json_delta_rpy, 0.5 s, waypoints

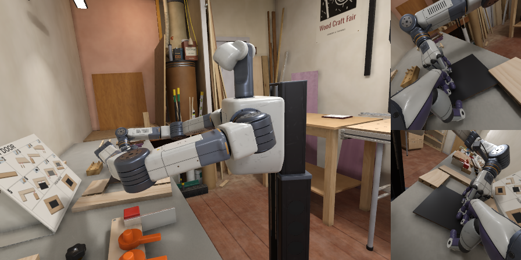R 604 -215 8, -23 5 -97, -21 97 10, 17, tips 17 23 108, 17 67 107, 6 43 74, -10 40 66, -21 39 59. L 581 -103 8, -18 -16 -97, -25 96 -11, 18, tips 18 -22 109, 17 -67 108, 6 -43 74, -10 -41 66, -21 -39 60. Base. Camera 210 777 386, 5 -98 -18, -100 -3 -8

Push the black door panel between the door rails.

{"right": {"position": {"x": -11.5, "y": 50.4, "z": 1.0}, "rotation": {"roll": 0.4, "pitch": 0.0, "yaw": 0.1}, "grip": 0.01, "thumb": {"thumb_x": 0.6, "thumb_y": 9.0, "thumb_z": -3.5}, "index": {"index_x": -0.5, "index_y": 0.1, "index_z": 0.0}, "middle": {"middle_x": 0.0, "middle_y": 0.0, "middle_z": 0.1}, "ring": {"ring_x": -0.1, "ring_y": 0.2, "ring_z": 0.2}, "little": {"little_x": 0.2, "little_y": 0.0, "little_z": 0.7}}, "left": {"position": {"x": -11.8, "y": 43.4, "z": 1.1}, "rotation": {"roll": 0.3, "pitch": 0.4, "yaw": 0.0}, "grip": 0.03, "thumb": {"thumb_x": -0.7, "thumb_y": -7.2, "thumb_z": -3.0}, "index": {"index_x": -1.0, "index_y": -3.0, "index_z": 0.0}, "middle": {"middle_x": 0.0, "middle_y": 0.0, "middle_z": 0.8}, "ring": {"ring_x": 0.0, "ring_y": 0.0, "ring_z": 0.3}, "little": {"little_x": 0.3, "little_y": 0.0, "little_z": 0.1}}}
